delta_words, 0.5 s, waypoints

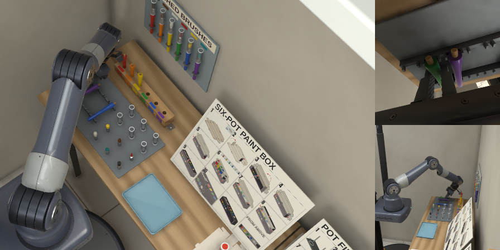R -198 1483 883, -39 86 -32, 64 0 -77, 14. Base. Camera 1509, 10 89 45, 99 -11 0

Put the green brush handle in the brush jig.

R right 15 up 48 near 4 tipaway 3 cw 1 tipright 5 close 14
